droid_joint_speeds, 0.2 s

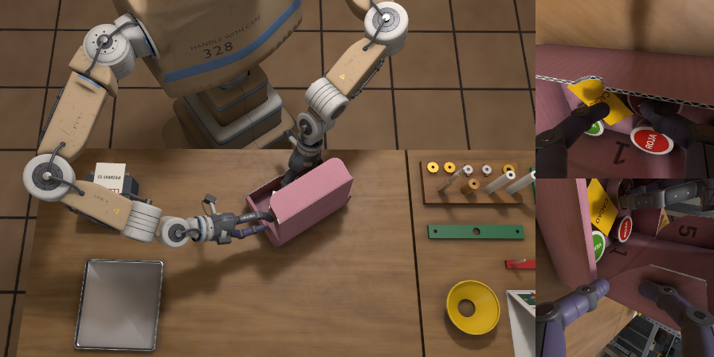R joints 85 60 -104 100 -15 21 59, 476 -191 919, 33 81 -48, 2 51 86, 28, tips 0 -24 146, 0 21 146. L joints 94 -3 -104 82 -56 -8 85, 429 -57 849, 24 -33 -91, 3 94 -33, 29, tips 0 23 146, 0 -23 146. Torso joints 456. Base. Camera 697 -339 2103, -25 18 -95, 57 82 0

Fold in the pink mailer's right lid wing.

[-0.27, -0.09, 0.18, 0.49, 0.35, -1.11, 0.42, 0.74, 0.000, 0.000, 0.000, 0.000, 0.007, 0.001, 0.00, 0.00, 0.00, -0.01, 0.00, 0.00, 0.00, 0.73, 0.000, 0.000, 0.000, 0.000, 0.000, 0.000, 0.000, 0.000, 0.000, 0.00]
